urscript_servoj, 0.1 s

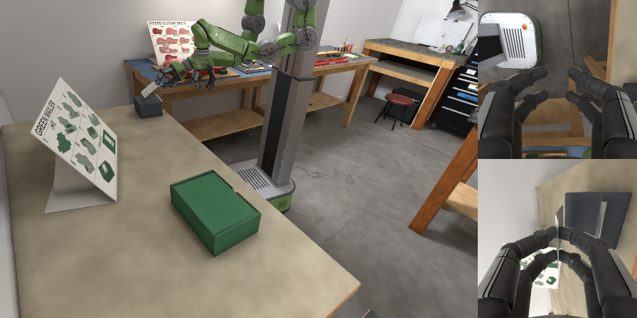R joints -16 -7 12 94 151 42 9, 632 -88 153, 90 7 -44, -44 -4 -90, 0, tips 19 -5 145, 18 5 145, -18 5 146, -18 -5 146. L joints -21 -17 70 54 61 -146 -100, 446 48 165, -7 0 -100, 100 -1 -7, 24, tips 19 20 147, 18 -20 147, -18 -19 147, -18 20 147. Torso joints 800. Base. Camera 913 1239 611, -42 -72 -56, -89 45 9
servoj([-0.2779, -0.1152, 0.2022, 1.6337, 2.6378, 0.7381, 0.1505]) # right
rq_move(255) # right
set_thumb([0.019, -0.005, 0.145]) # right
set_index([0.018, 0.005, 0.145]) # right
set_middle([-0.018, 0.005, 0.146]) # right
set_ring([-0.018, -0.005, 0.146]) # right
servoj([-0.3737, -0.2910, 1.2296, 0.9511, 1.0561, -2.5560, -1.7444]) # left
rq_move(207) # left
set_thumb([0.019, 0.020, 0.147]) # left
set_index([0.018, -0.020, 0.147]) # left
set_middle([-0.018, -0.019, 0.147]) # left
set_ring([-0.018, 0.020, 0.147]) # left
set_torso([0.800])
set_base([0.000, 0.000, 0.0000])

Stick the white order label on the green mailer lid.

servoj([-0.2780, -0.1171, 0.2076, 1.6395, 2.6384, 0.7479, 0.1438]) # right
set_thumb([0.019, 0.024, 0.125]) # right
set_index([0.018, -0.034, 0.113]) # right
set_middle([-0.018, -0.037, 0.110]) # right
set_ring([-0.018, 0.037, 0.111]) # right
servoj([-0.3737, -0.2900, 1.2287, 0.9508, 1.0557, -2.5555, -1.7448]) # left
set_middle([-0.018, -0.020, 0.147]) # left
set_base([0.000, 0.000, -0.0001])
